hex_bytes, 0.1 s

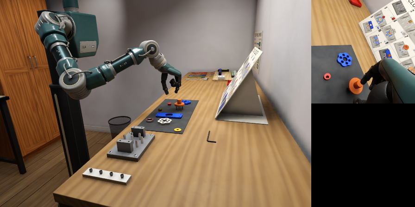R 62 222 900, -1 100 0, 94 1 35, 17, tips 15 24 124, 15 70 126, 7 43 74, -10 40 66, -21 39 59. Base. Camera 318, -2 30 96, 100 6 0

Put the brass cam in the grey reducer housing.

82E7A58057FB7FE67DD2D800800800800800800800800800800800800800800800800800800
